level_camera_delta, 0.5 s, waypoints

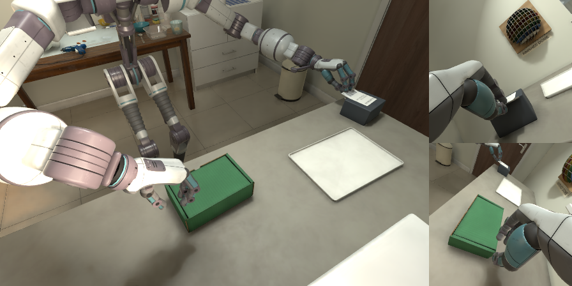R -127 487 318, 0 100 -1, 92 0 40, 30, tips 21 33 153, 30 84 155, 6 83 154. L 533 550 886, 47 65 -60, -39 76 51, 0, tips 21 -46 154, 30 -63 154, 5 -65 156. Base. Camera 1420, -3 69 72, 100 5 0

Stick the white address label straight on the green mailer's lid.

R500500500500500500501t500500500i500500500m500500500 L502450499500500500500t501490497i500503499m500505497 B500500500
